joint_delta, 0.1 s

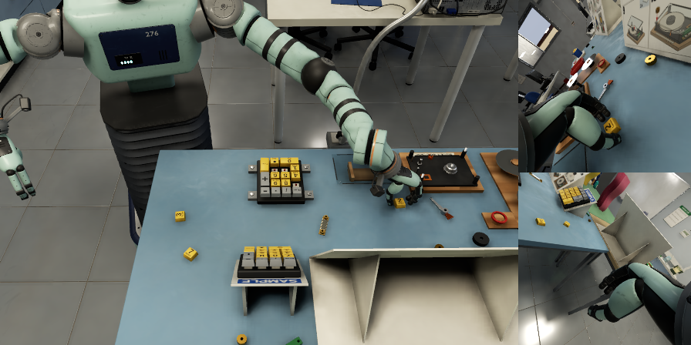R joints 49 90 -23 128 94 -76 62, 494 -269 929, 3 2 -100, 95 30 4, 32, tips 13 17 105, 18 62 105, 3 62 106. L joints 65 55 -30 54 61 -111 120, 642 535 815, 0 4 -100, -14 -99 -4, 32, tips 13 -17 104, 18 -61 105, 3 -62 105. Torso joints 151. Base. Camera 1173 62 1575, -67 16 -72, 24 97 0

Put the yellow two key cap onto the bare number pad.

Rt500500500i500501500m500500500 L500500500500500500500494t500496500i500504500m500504500 B500500500
